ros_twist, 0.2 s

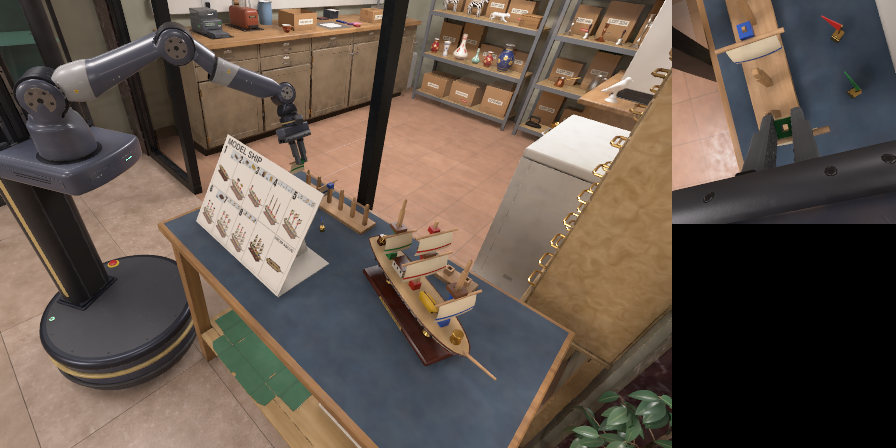R 669 334 898, 38 -21 -90, -48 -88 0, 17. Base. Camera 1038 -728 1506, -16 77 -62, 96 26 8

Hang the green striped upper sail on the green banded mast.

twist: {linear: {x: -0.189, y: -0.095, z: 0.049}, angular: {x: 0.00, y: 0.00, z: 0.00}}
gripper: {position: 0.000}
cmd_vel: {linear: {x: 0.000, y: 0.000}, angular: {z: 0.00}}
